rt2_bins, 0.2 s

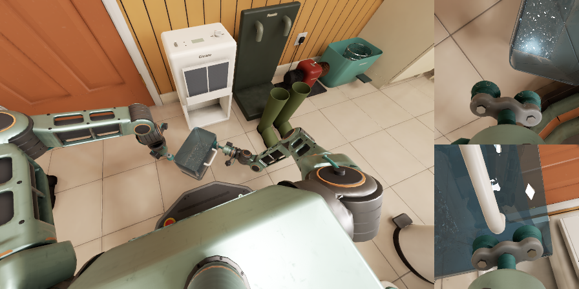R 503 -151 151, 71 70 -2, 0 2 100, 0. L 461 106 280, 0 0 -100, -71 -70 0, 40. Camera 112 -23 908, 45 -17 -88, -34 -94 0

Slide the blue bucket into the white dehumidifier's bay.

0 132 122 144 128 127 122 255 128 128 128 128 128 128 0
